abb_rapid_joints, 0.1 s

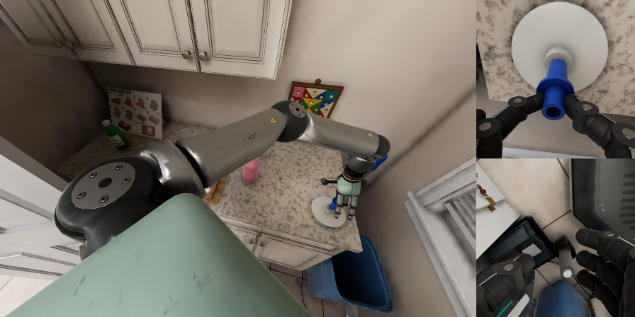R joints 12 29 -123 48 4 -17 27, 60 -327 558, -1 0 -100, 0 100 0, 40, tips 0 -30 145, 23 28 146, 0 28 146, -23 28 146. L joints 89 -1 -115 53 -60 17 1, 644 -25 1044, 4 -16 -99, 85 52 -5, 12, tips 0 15 144, 23 -77 145, 0 -15 146, -23 -77 145. Torso joints 940. Base. Head 45 48. Camera 111 53 1665, 47 47 -74, 70 -71 0
T_ROB_R: MoveAbsJ [11.8,29.1,-122.6,48.1,4.5,-17.1,26.8], vmax, fine, tool0;
T_ROB_R: g_MoveTo 39.8;
T_ROB_R: Set_thumb [0.0,-29.9,144.8];
T_ROB_R: Set_index [23.0,27.6,146.4];
T_ROB_R: Set_middle [0.0,27.6,146.4];
T_ROB_R: Set_ring [-23.0,27.6,146.4];
T_ROB_L: MoveAbsJ [89.4,-1.0,-115.0,52.6,-59.8,17.1,0.6], vmax, fine, tool0;
T_ROB_L: g_MoveTo 12.4;
T_ROB_L: Set_thumb [0.0,14.6,144.1];
T_ROB_L: Set_index [23.0,-77.5,145.2];
T_ROB_L: Set_middle [0.0,-15.5,146.0];
T_ROB_L: Set_ring [-23.0,-77.3,145.2];
Set_torso [940.1];
Set_base [0.0,0.0,0.0];
Set_head [44.7,48.0];

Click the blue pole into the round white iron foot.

T_ROB_R: g_MoveTo 40.1;
T_ROB_R: Set_thumb [0.0,-29.8,144.9];
T_ROB_R: Set_index [23.0,27.9,146.5];
T_ROB_R: Set_middle [0.0,27.9,146.5];
T_ROB_R: Set_ring [-23.0,27.9,146.5];
T_ROB_L: MoveAbsJ [89.1,-1.1,-115.1,52.5,-59.7,16.9,0.6], vmax, fine, tool0;
T_ROB_L: g_MoveTo 0.0;
T_ROB_L: Set_thumb [0.0,-9.5,132.1];
T_ROB_L: Set_index [23.0,-78.2,145.3];
T_ROB_L: Set_middle [0.0,22.9,122.5];
T_ROB_L: Set_ring [-23.0,-77.4,145.1];
Set_head [44.6,48.0];
